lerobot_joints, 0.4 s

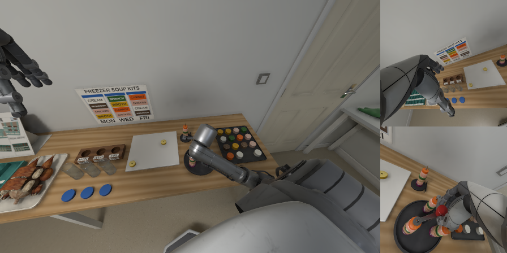R joints 6 29 -25 132 -7 -111 68, 481 -315 183, 0 0 -100, 76 -65 0, 29, tips 15 29 134, 27 74 135, 7 74 135, -11 47 60. L joints 112 67 -61 114 -87 97 -107, 473 119 636, 0 0 -100, -100 0 0, 104, tips 9 10 133, 25 -112 135, 6 -113 135, -11 -113 131. Torso joints 921. Base. Head -29 44. Camera 126 -40 763, 62 -35 -70, -49 -87 0
{"right_j1.pos": 6.0, "right_j2.pos": 28.6, "right_j3.pos": -25.5, "right_j4.pos": 131.7, "right_j5.pos": -7.2, "right_j6.pos": -110.6, "right_j7.pos": 68.3, "right_grip.pos": 28, "right_thumb_x.pos": 15.0, "right_thumb_y.pos": 28.9, "right_thumb_z.pos": 133.6, "right_index_x.pos": 26.5, "right_index_y.pos": 73.9, "right_index_z.pos": 135.1, "right_middle_x.pos": 6.8, "right_middle_y.pos": 74.2, "right_middle_z.pos": 135.0, "right_ring_x.pos": -10.9, "right_ring_y.pos": 47.1, "right_ring_z.pos": 60.0, "left_j1.pos": 112.0, "left_j2.pos": 66.8, "left_j3.pos": -60.9, "left_j4.pos": 113.6, "left_j5.pos": -86.7, "left_j6.pos": 97.2, "left_j7.pos": -107.2, "left_grip.pos": 100, "left_thumb_x.pos": 8.8, "left_thumb_y.pos": 9.9, "left_thumb_z.pos": 133.1, "left_index_x.pos": 24.9, "left_index_y.pos": -112.5, "left_index_z.pos": 134.8, "left_middle_x.pos": 6.5, "left_middle_y.pos": -112.6, "left_middle_z.pos": 135.3, "left_ring_x.pos": -11.3, "left_ring_y.pos": -113.2, "left_ring_z.pos": 131.3, "t1.pos": 920.8, "forward.pos": 0.0, "left.pos": 0.0, "turn_left.pos": 0.0, "pan.pos": -29.3, "tilt.pos": 44.4}

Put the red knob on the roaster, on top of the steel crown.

{"right_j1.pos": 6.3, "right_j2.pos": 28.7, "right_j3.pos": -25.4, "right_j4.pos": 131.4, "right_j5.pos": -6.9, "right_j6.pos": -110.7, "right_j7.pos": 68.2, "right_grip.pos": 36, "right_thumb_x.pos": 14.0, "right_thumb_y.pos": 24.9, "right_thumb_z.pos": 133.8, "right_index_x.pos": 26.0, "right_index_y.pos": 78.4, "right_index_z.pos": 135.1, "right_middle_x.pos": 6.8, "right_middle_y.pos": 78.2, "right_middle_z.pos": 135.1, "right_ring_x.pos": -10.9, "right_ring_y.pos": 46.1, "right_ring_z.pos": 62.1, "left_j1.pos": 111.9, "left_j2.pos": 66.7, "left_j3.pos": -60.9, "left_j4.pos": 113.5, "left_j5.pos": -86.7, "left_j6.pos": 97.2, "left_j7.pos": -107.2, "left_grip.pos": 100, "left_thumb_x.pos": 8.8, "left_thumb_y.pos": 9.9, "left_thumb_z.pos": 133.1, "left_index_x.pos": 24.9, "left_index_y.pos": -112.5, "left_index_z.pos": 134.8, "left_middle_x.pos": 6.5, "left_middle_y.pos": -112.6, "left_middle_z.pos": 135.3, "left_ring_x.pos": -11.3, "left_ring_y.pos": -113.2, "left_ring_z.pos": 131.3, "t1.pos": 920.8, "forward.pos": 0.1, "left.pos": 0.3, "turn_left.pos": 0.0, "pan.pos": -29.3, "tilt.pos": 44.4}
